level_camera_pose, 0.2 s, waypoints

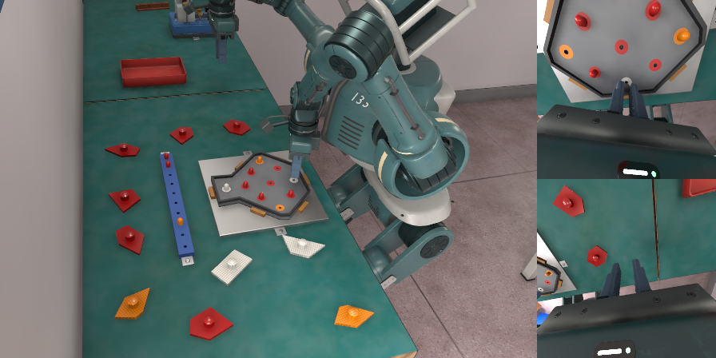R -86 590 1221, 0 100 0, -29 0 96, 22. L 125 712 881, 0 100 -1, 6 1 100, 10. Base. Camera 762, 5 64 76, 100 -8 0
R478647555500600500471500596022 L531678470500600499506501600010 B500500500

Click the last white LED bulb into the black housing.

L531679470500600499506501600000
